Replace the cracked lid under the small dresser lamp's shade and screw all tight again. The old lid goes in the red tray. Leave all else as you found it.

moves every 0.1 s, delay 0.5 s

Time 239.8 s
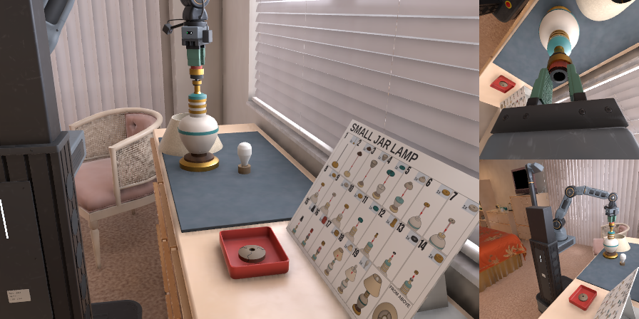C519 R467543584500600500548500588027e396476541

R500500500500559500500
R500500500500560500500
R500500500500556500500
R500500500500535500500
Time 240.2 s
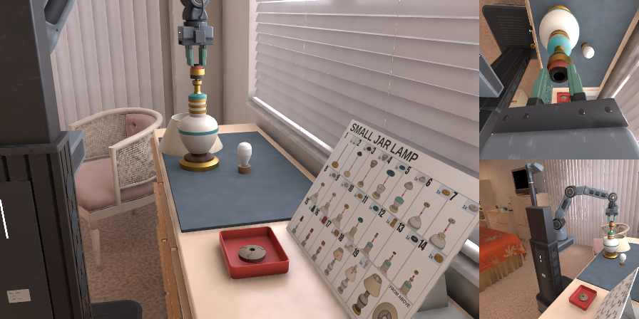C519 R467543584500600500599500516027e396476541

hold
R500500500500502500500
hold
R500500500500500500510
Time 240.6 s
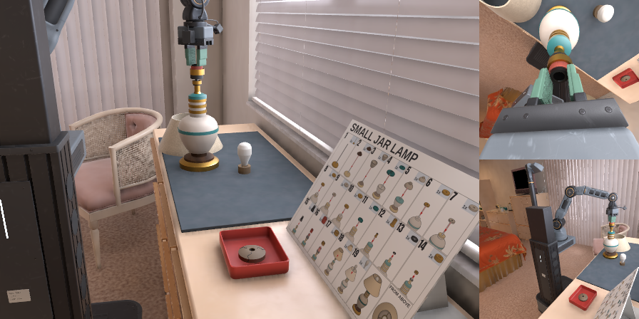C519 R467543584500600500582500443027e396476541

R500500500500500500509
hold
hold
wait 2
R500500500500496500500
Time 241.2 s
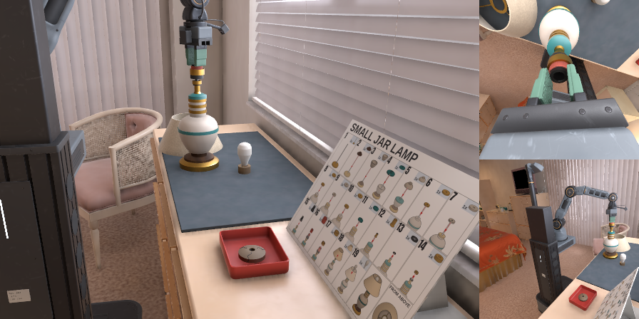C519 R467543584500600500568500427027e396476541

R500500500500475500500
R500500500500453500500
R500500500500443500500
R500500500500441500500
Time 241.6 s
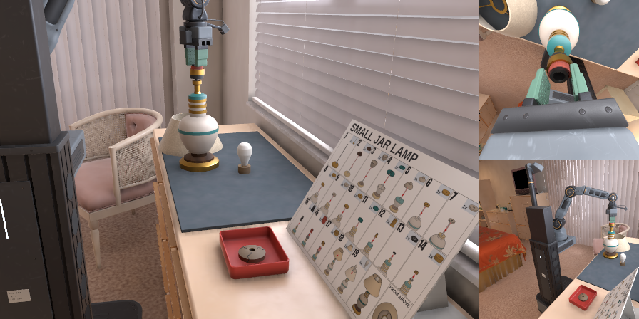C519 R467543584500600500568500427036e396476541

R500500500500440500500
R500500500500440500500
R500500500500441500500
R500500500500440500500
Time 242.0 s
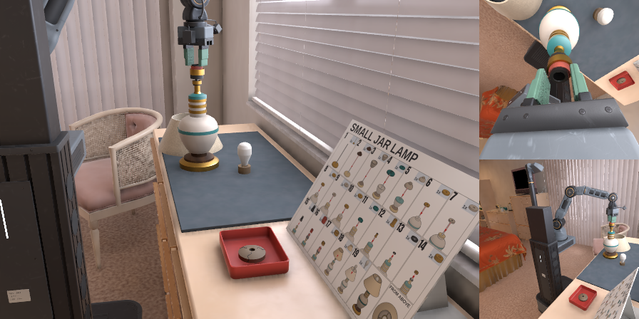C519 R467543584500600500597500476036e396476541

R500500500500440500500
R500500500500440500500
R500500500500440500500
R500500500500440500500
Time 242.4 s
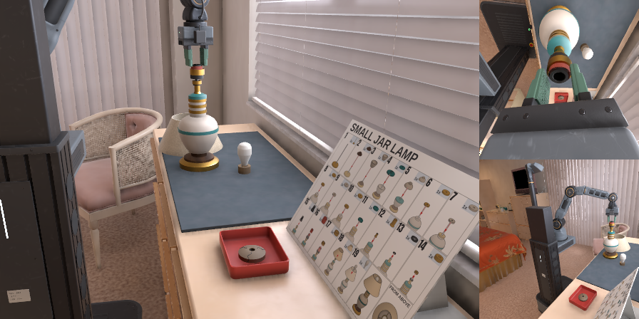C519 R467543584500600500579500561036e396476541

R500500500500441500500
R500500500500440500500
R500500500500440500500
R500500500500440500500
